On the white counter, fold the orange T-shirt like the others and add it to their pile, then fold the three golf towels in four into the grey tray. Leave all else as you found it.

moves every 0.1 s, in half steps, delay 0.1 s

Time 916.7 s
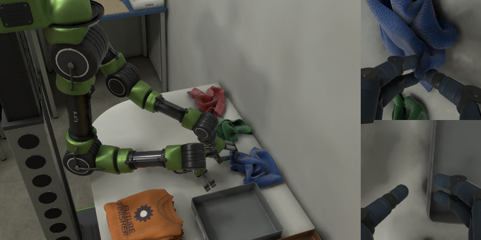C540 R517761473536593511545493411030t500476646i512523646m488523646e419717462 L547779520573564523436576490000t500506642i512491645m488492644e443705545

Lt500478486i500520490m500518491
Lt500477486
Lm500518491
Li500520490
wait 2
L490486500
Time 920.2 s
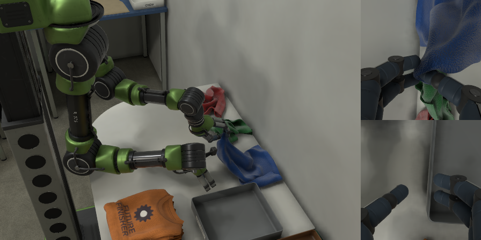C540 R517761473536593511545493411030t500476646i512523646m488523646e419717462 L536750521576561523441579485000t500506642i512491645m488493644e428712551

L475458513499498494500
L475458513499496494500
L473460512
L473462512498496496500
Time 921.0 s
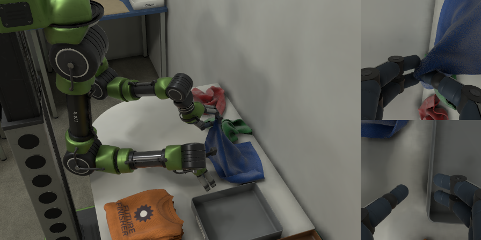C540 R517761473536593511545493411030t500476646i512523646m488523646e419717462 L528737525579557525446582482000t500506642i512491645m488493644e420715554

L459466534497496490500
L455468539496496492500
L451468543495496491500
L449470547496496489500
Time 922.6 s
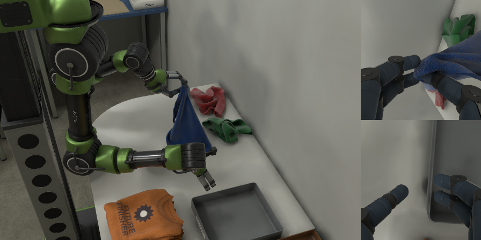C540 R517761473536593511545493411030t500476646i512523646m488523646e419717462 L498721555586544527464589472000t500506642i512491645m488492644e381716572

hold
hold
hold
hold
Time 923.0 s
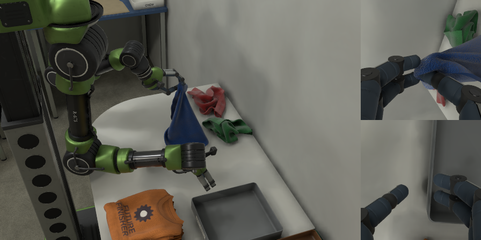C540 R517761473536593511545493411030t500476646i512523646m488523646e419717462 L495720558586542527465589471000t500506642i512491645m488492644e378716573

hold
hold
L498502499
hold
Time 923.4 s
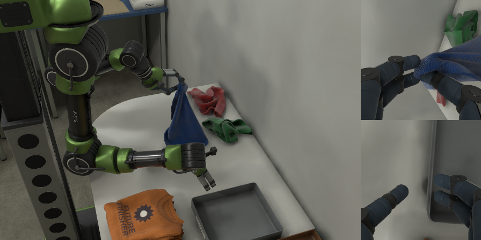C540 R517761473536593511545493411030t500476646i512523646m488523646e419717462 L495720558586542527465589471000t500506642i512491645m488492644e378716573

hold
hold
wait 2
R498496499 L498496499
R498488499e500490500 L498488499e501490498
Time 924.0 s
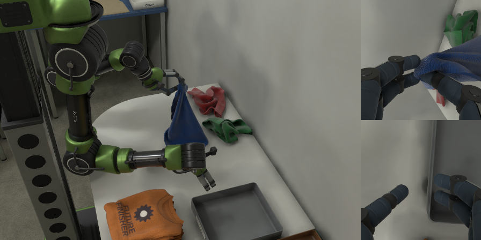C540 R517761473536593511545493411030t500476646i512523646m488523646e419717462 L495720558586542527465589471000t500506642i512491645m488492644e378716573

R498476499e500476500 L498476499e500476500
R499460502e500460500 L497460500e500460500
R499446502e500452500 L497446500e501452498
R497436500e501448498 L497436500e505448496
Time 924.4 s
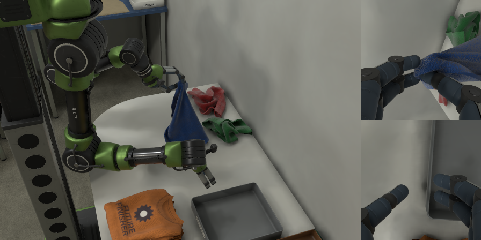C540 R517756473536593511545493411030t500476646i512523646m488523646e419714462 L495716558586542527465589471000t500506642i512491645m488492644e378713573

R497438500e500446500 L497436500e504448498
R498442499e500446500 L498440499e503446500
R498442499e500446500 L498440499e503446500
R498444499e500446500 L498444499e500446500
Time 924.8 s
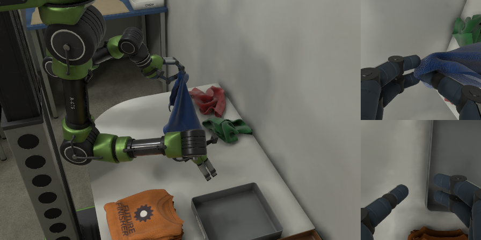C540 R517746473536593511545493411030t500476646i512523646m488523646e419706462 L495705558586542527465589471000t500506642i512491645m488492644e379704572

R497446500e500446500 L497446500e500446500
R497446500e500446500 L497448500e500446500
R497448500e500446500 L497448500e500446500
R498446499e500446500 L498446499e500446500
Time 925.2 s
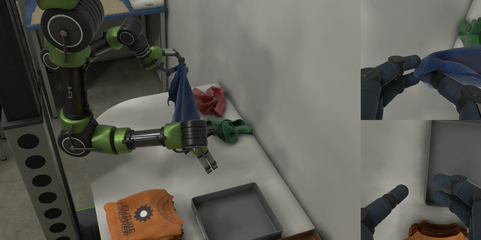C540 R517737473536593511545493411030t500476646i512523646m488523646e419697462 L495697558586542527465589471000t500506642i512491645m488492644e379695572

R498444499e500446500 L498444499e501446498
R500444500e500446500 L498444499e500446500
R499446502e500446500 L497446500e500446500
R499454502e500446500 L497454500e494446501
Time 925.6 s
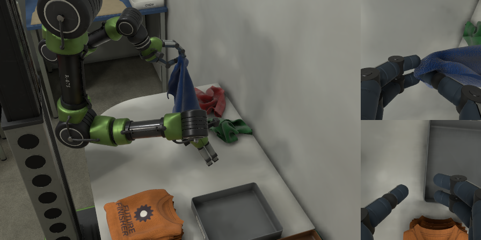C540 R517730473536593511545493411030t500476646i512523646m488523646e420688462 L495689558586542527465589471000t500506642i512491645m488492644e379686572

R497468500e497454500 L497468500e493452502
L497482500
hold
R498496499
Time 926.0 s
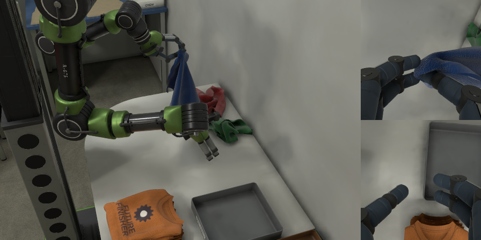C540 R517724473536593511545493411030t500476646i512523646m488523646e419680462 L495683558586542527465589471000t500506642i512491645m488492644e378678573

hold
hold
hold
hold
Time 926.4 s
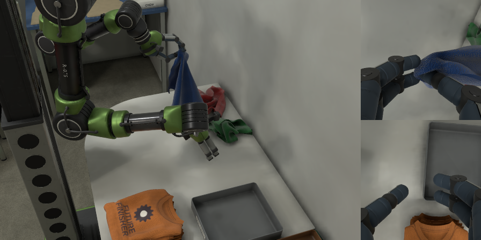C540 R517723473536593511545493411030t500476646i512523646m488523646e419680462 L495683558586542527465589471000t500506642i512491645m488492644e378678573

hold
hold
hold
hold
